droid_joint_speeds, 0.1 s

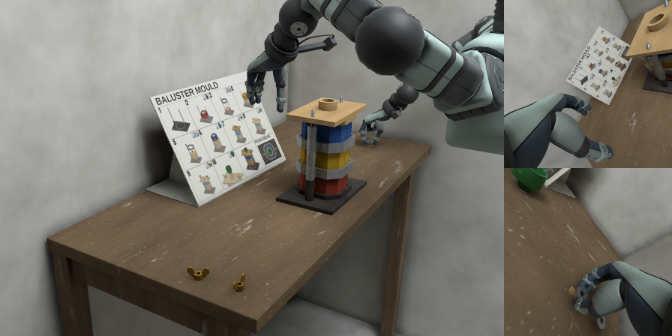R joints 117 75 22 93 10 6 -75, 478 -471 24, 4 0 -100, 100 0 4, 18, tips 12 24 105, 20 54 106, 5 54 105, -8 35 51. L joints 157 70 51 122 67 -12 -56, 439 288 322, 1 0 -100, -94 35 -1, 66, tips 13 0 105, 20 -78 106, 5 -78 106, -9 -34 55. Torso joints 751. Base. Camera -103 1221 598, 49 -79 -36, -85 -53 0

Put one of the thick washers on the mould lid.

[0.51, 0.39, 0.33, 0.25, 0.83, 0.04, -0.27, 0.96, 0.000, 0.000, 0.000, 0.000, 0.000, 0.000, 0.000, 0.000, 0.000, 0.000, 0.000, 0.000, 0.00, -0.01, 0.00, 0.00, 0.00, 0.00, 0.00, 0.18, 0.000, 0.000, 0.000, 0.000, 0.000, 0.000, 0.000, 0.000, 0.000, 0.000, 0.000, 0.000, -0.001, 0.000, 0.000, 0.00]
